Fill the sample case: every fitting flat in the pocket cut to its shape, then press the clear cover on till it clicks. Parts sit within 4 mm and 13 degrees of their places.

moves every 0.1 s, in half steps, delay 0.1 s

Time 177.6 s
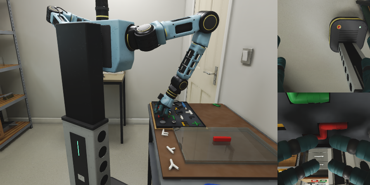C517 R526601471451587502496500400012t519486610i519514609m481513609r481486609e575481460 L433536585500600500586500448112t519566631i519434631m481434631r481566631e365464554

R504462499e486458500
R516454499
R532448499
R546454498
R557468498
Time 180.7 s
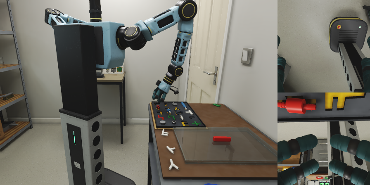C517 R526589495451587502498500400013t519486610i519515609m481514609r481486609e556466480 L418536609500600500586500449112t519566631i519434631m481434631r481566631e350464577

hold
R498500498500502500500t500499500i500501500m500501501r500499500
R498500488500508500500t500498500i500502500m500503501r500498500
R500498474500516500500
R502498453500532500500m500502500
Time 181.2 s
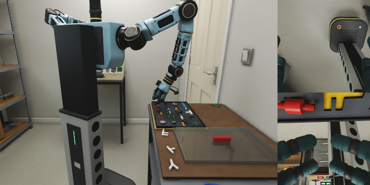C517 R526589495451587502496500400015t519485610i519515609m481515609r481485609e556466479 L418536609500600500586500449112t519566631i519434631m481434631r481566631e350464577

R502498431500546500500
R504500406500562500500
R503500386500572502500
R502502368500578502500
R501502356500580502500
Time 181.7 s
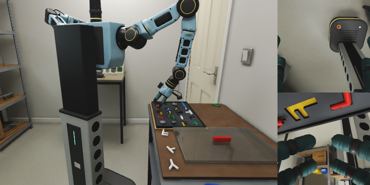C517 R527589479455587521459501409017t519484610i519517609m481517609r481484609e553465460 L418536609500600500586500449112t519566631i519434631m481434631r481566631e350464577

R502502347500580502500e439502393
R503502341500578502500
R505502339498572502500
R506500337498568500500
R508500334498562500500
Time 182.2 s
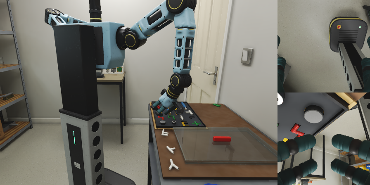C517 R528589449471586543417500444017t519484610i519517609m481517609r481484609e541466438 L418536609500600500586500449112t519566631i519434631m481434631r481566631e351464577

R508500336500556500500
R507500355500544500500
R505498377498532500500e530560495
R504498396498526500500e584600542
R508500393498524500500e607656569
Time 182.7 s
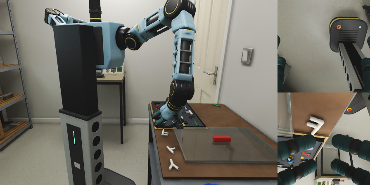C517 R529589419486585551403500475017t519484610i519517609m481517609r481484609e538475429 L418536609500600500586500449112t519566631i519434631m481434631r481566631e351464577

R510502372496526499500
R507506355497524496500
R500506350499522496500e449692464
R493508363501518496500e409636432
R489512386e395580421
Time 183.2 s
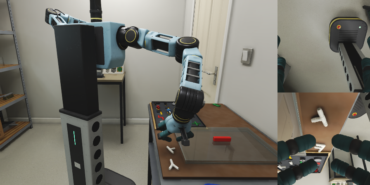C517 R532590396493586551401498489017t519484610i519517609m481517609r481484609e550511436 L419536609500600500586500449112t519566631i519434631m481434631r481566631e351464577

R489516415499510496500e402542428
R493520446499508496500e424522448
R497518470e450510468
R500512486498504498500
hold
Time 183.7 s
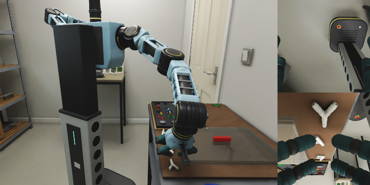C517 R531594379497585552400500495017t519484610i519517609m481517609r481484609e532522423 L418536609500600500586500449112t519566631i519434631m481434631r481566631e351464577

hold
hold
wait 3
R498500502
hold
hold
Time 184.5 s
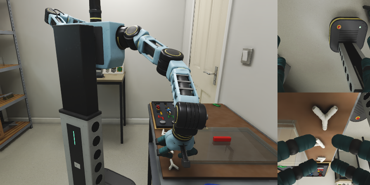C517 R531594379498586551400500496017t519484610i519517609m481517609r481484609e531523423 L418536609500600500586500449112t519566631i519434631m481434631r481566631e351464577

hold
R497504509
R496512515
R496520523e522494512
R497524527e522490512
R497530529e520492509
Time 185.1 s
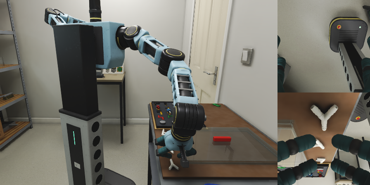C517 R531596381498586551400500496017t519484610i519517609m481517609r481484609e533522424 L418536609500600500586500449112t519566631i519434631m481434631r481566631e351464577

R498532525
R499532518
R498530511
R497524505500500500500
R498518502
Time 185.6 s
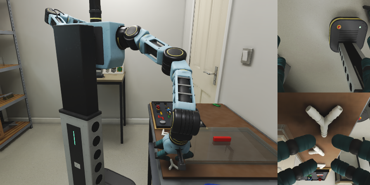C517 R530602385498586551400500496017t519484610i519517609m481517609r481484609e535522426 L418536609500600500586500449112t519566631i519434631m481434631r481566631e351464577

hold
hold
hold
R500502500
hold
Rt500499500
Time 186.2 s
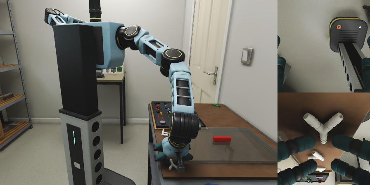C517 R530604385498586551400501496017t519484609i519517609m481517609r481484609e534523425 L418536609500600500586500449112t519566631i519434631m481434631r481566631e351464577

Rt500505500i500495500m500495500r500505500
hold
Rt500505500i500495500m500495500r500505500
Rt500505500i500495500m500495500r500505500
Rt500505500i500495500m500495500r500505500
Rt500505500i500495500m500495500r500505500
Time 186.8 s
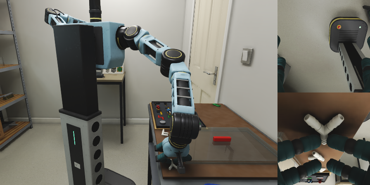C517 R530604385498586551400500496005t519490609i519511609m481511609r481489609e534523425 L418536609500600500586500449112t519566631i519434631m481434631r481566631e351464577

Rt500504500i500495500m500495500r500505500
Rt500501499i500498498m500499499r500501499
Rt500502497i500495496m500497497r500503497
Ri500495495m500497496r500503496
R498498500t500505497i500493495m500494496r500505496
R498496500t500504498i500495497m500496498r500504498
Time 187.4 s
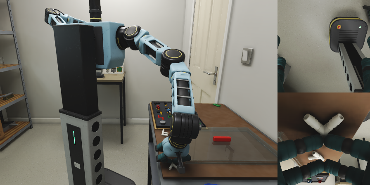C517 R530604385498586551400500496000t519492609i519508609m481506608r481494608e534523425 L418536609500600500586500449112t519566631i519434631m481434631r481566631e351464577

R498490500m500497499r500503499
R500482500
R500472502
R501464504
R503454516
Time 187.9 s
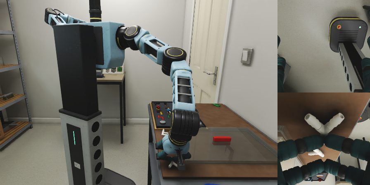C517 R530601385498586551400500496000t519493609i519508610m481506609r481494608e535522426 L418536609500600500586500449112t519566631i519434631m481434631r481566631e351464577

R508444533
R515442562
R523450598500502500500i500494496
R528464629t500504497i500493495m500496497r500504497
R532478651t500505497i500492495m500495496r500505496
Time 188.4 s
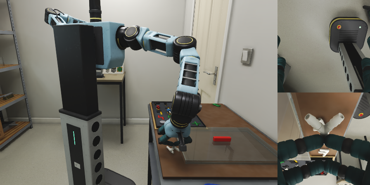C517 R533592396499586550400501497000t519493609i519508610m481506609r481494608e547511432 L418536609500600500586500449112t519566631i519434631m481434631r481566631e351464577

R534488663504500501500i500492494m500494496r500506496
R535494667t500506496i500491493m500493495r500506495
R535498668r500507495
R535498668502500502500
R535498668
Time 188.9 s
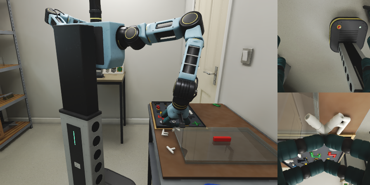C517 R541590428500586551400501498000t519493609i519508610m481506608r481495608e556487446 L418536609500600500586500449112t519566631i519434631m481434631r481566631e351464577

R537498668
R537498666
R537498666
R537496666502502500500
R536496664e488462522
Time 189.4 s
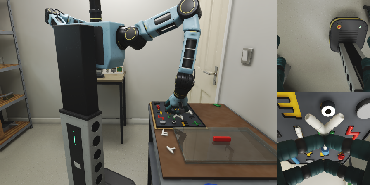C517 R549590462499586551400500498000t519493609i519508610m481506608r481495608e555471456 L418536609500600500586500449112t519566631i519434631m481434631r481566631e351464577

R536496664e493476515
R534498665500502500500e497490509
R533498659
R532500649
R528508629
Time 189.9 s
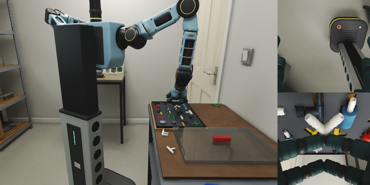C517 R557590495500586551400500499000t519493609i519508610m481506608r481495608e554466458 L418536609500600500586500449112t519566631i519434631m481434631r481566631e351464577

R524522601502502500500
R517532572
R511536541
R505530519
hold
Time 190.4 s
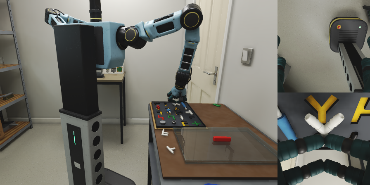C517 R561595512500586551400500500000t519493609i519508610m481506608r481495608e557477454 L418536609500600500586500449112t519566631i519434631m481434631r481566631e350464577

Rt500504497i500493495m500496497r500504497
Rt500503498i500495496m500498498r500502499
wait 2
Rm500497498
R500500498
R500504500504500499500
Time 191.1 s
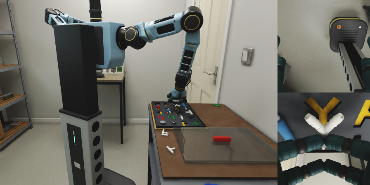C517 R561597513500586551400500500000t519493609i519508610m481506608r481494608e558479454 L418536609500600500586500449112t519566631i519434631m481434631r481566631e351464577

R500508500508498501500
R500514502512498500500
R500518502512498500500e500536476
R498518500
R500516498
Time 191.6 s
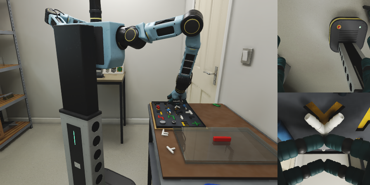C517 R561599513499583556400500499000t519493609i519508610m481506608r481494608e558483452 L418536609500600500586500449112t519566631i519434631m481434631r481566631e351464577

R499512496502500500500
R499508496
hold
hold
hold
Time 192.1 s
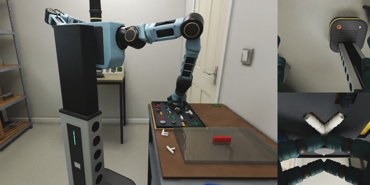C517 R562601513500582558400500499000t519493609i519508610m481506608r481494608e558487450 L418536609500600500586500449112t519566631i519434631m481434631r481566631e351464577

R498500498
hold
Rt500502499i500497498m500498499r500501499
R498500498t500500499i500500501m500499500r500499500
Rt500498500i500502500m500502500r500498500
Rt500495500i500505500m500505500r500496500
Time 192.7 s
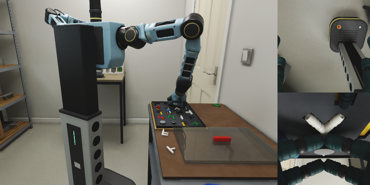C517 R561602513500582558400500499000t519493609i519508610m481507609r481493609e558487450 L418536609500600500586500449112t519566631i519434631m481434631r481566631e351464577

R500496498t500493500i500507499m500507500r500493500
R500494498i500505499m500506500
R500488500
R498480500
R498472500
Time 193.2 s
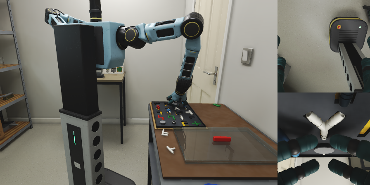C517 R562601513500582557400500499013t519486609i519515609m481514609r481486609e558486450 L418536609500600500586500449112t519566631i519434631m481434631r481566631e351464577

R498468498
R498462498
R498452498
R498450500
R498456500
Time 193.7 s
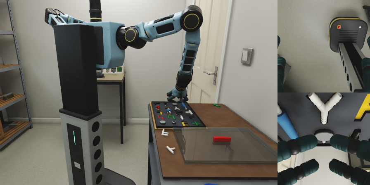C517 R562593513500582557400500499013t519486609i519515609m481514609r481486609e557479452 L418536609500600500586500449112t519566631i519434631m481434631r481566631e351464577

R496470501
hold
hold
hold
R500498498
hold
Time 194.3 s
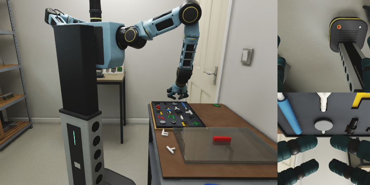C517 R561589513500582557400500499013t519486609i519515609m481514609r481486609e555472455 L418536609500600500586500449112t519566631i519434631m481434631r481566631e351464577

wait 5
R497498496
hold
hold
R500500498
hold
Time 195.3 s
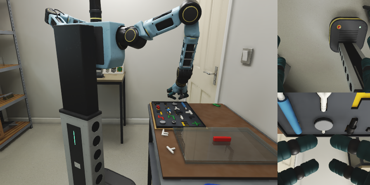C517 R561588513500582558400500499013t519486609i519515609m481514609r481486609e555472455 L418536609500600500586500449112t519566631i519434631m481434631r481566631e351464577

hold
R497488496
R497472492502498500500
R492454477504498499500
R487440458506496501500
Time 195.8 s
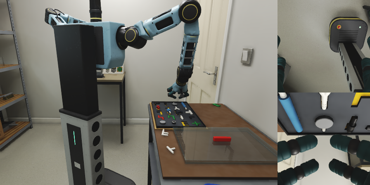C517 R562586512500582558400500499013t519486609i519515609m481514609r481486609e555470456 L418536609500600500586500449112t519566631i519434631m481434631r481566631e351464577

R481438426508492501500e466428538
R474442397513488502500e467440532
R468452376514486502500e477462520
R467462368517484503500
R469470380515486504500
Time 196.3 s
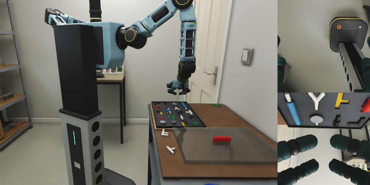C517 R557575495496577563400501493013t519486609i519515609m481514609r481486609e548457461 L418536609500600500586500449112t519566631i519434631m481434631r481566631e351464577

R474478397513488504500
R479484423509490503500
R484488444
R490492467
R493496483502498502500
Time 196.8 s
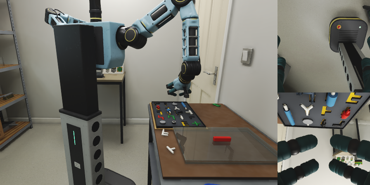C517 R553571478490572568401500486013t519486609i519515609m481514609r481486609e548458460 L418536609500600500586500449112t519566631i519434631m481434631r481566631e351464577

hold
hold
hold
R494504489498502498500t500498500i500502500m500502500r500498500
R488510478496506499500
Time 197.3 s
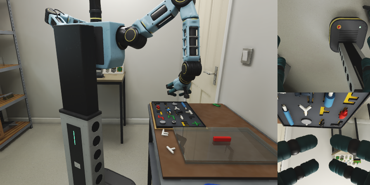C517 R552570477489572569401499485013t519486609i519515609m481514609r481486609e548458459 L418536609500600500586500449112t519566631i519434631m481434631r481566631e351464577

R477520459491512497500
R467528439489518498500m500501500e509522482
R457538418486524498500
R448546401484530499500
R442554388482532501500
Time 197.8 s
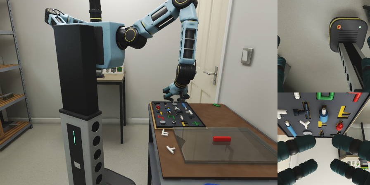C517 R547576466498576565400500496017t519484609i519517609m481516609r481484609e549461456 L418536609500600500586500449112t519566631i519434631m481434631r481566631e351464577

R437556381480532501500
R437556383480530501500
R441552391482526503500
R449550407486522502500
R461546426488516502500
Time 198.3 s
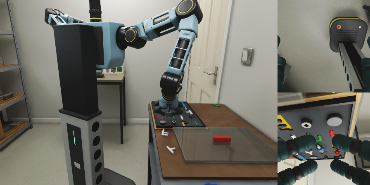C517 R535587443510583555402500517017t519484609i519517609m481516609r481484609e552474447 L418536609500600500586500449112t519566631i519434631m481434631r481566631e351464577

R473540450
R483532471494506501500
R491520485
hold
R498504498
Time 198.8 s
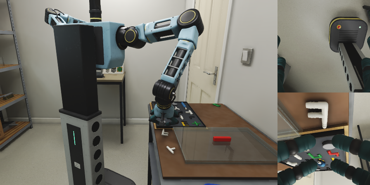C517 R531594435512585551403500523017t519484609i519517609m481516609r481484609e554486442 L418536609500600500586500449112t519566631i519434631m481434631r481566631e351464577

hold
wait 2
R501504506
R502510514
R504518524
R505526528500502498500
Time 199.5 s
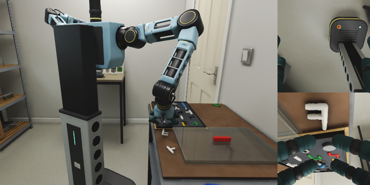C517 R531595435512586550403500524017t519484609i519517609m481516609r481484609e554486442 L418536609500600500586500449112t519566631i519434631m481434631r481566631e351464577

R505530528
R504534524
R503534518
R500530512
R499524504
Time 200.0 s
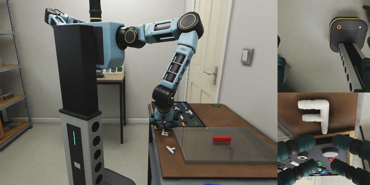C517 R532601441513586550403501524017t519484609i519517609m481516609r481484609e554489441 L418536609500600500586500449112t519566631i519434631m481434631r481566631e351464577

R498518500
hold
hold
hold
hold
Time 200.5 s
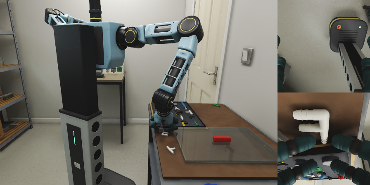C517 R532604441513586550403501524017t519484609i519517609m481516609r481484609e554492441 L418536609500600500586500449112t519566631i519434631m481434631r481566631e351464577

Rt500505500i500495500m500495500r500505500
hold
Rt500505500i500495500m500495500r500505500
Rt500505500i500495500m500495500r500505500
Rt500505500i500495500m500495500r500505500
Rt500505500i500495500m500495500r500505500
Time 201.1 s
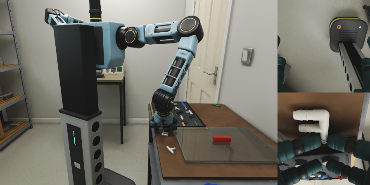C517 R532605441513586550403501524004t519491609i519510609m481510609r481490609e554492441 L418536609500600500586500449112t519566631i519434631m481434631r481566631e351464577

Rt500504500i500495500m500495500r500505500
Rt500501499i500498498m500499499r500501499
Rt500502497i500496496m500497497r500503497
hold
R500500500t500504497i500494496m500495497r500505497
R500496500t500503498i500495497m500497498r500503498
R500490500
